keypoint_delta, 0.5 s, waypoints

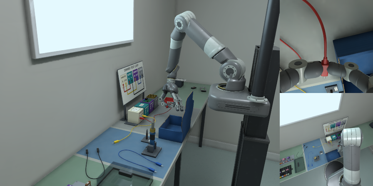R 213 592 1549, -10 94 -32, 78 -13 -62, 5, tips 0 -17 156, 30 94 176, 0 11 160, -30 94 176. Base. Camera 1506, 1 30 95, 100 -2 0

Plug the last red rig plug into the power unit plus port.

R489513502478487481455482477t500520487i500500500m500466473r500500500 B500500500
